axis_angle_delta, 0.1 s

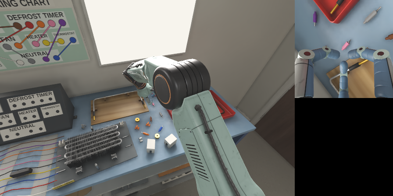R 606 -14 70, 12 -41 -90, -25 87 -43, 20, tips 0 -18 133, 16 9 133, -16 9 132. Base. Camera 55 185 633, 69 -22 -69, -30 -95 0

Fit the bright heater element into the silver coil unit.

position: 3.3 4.2 0.0; rotation: -0.03 -0.04 1.00 16.4; gripper: 2.0; thumb: 0.0 0.0 0.0; index: 0.0 0.0 0.0; middle: 0.0 0.0 0.0
base: 0.0 0.0 0.0
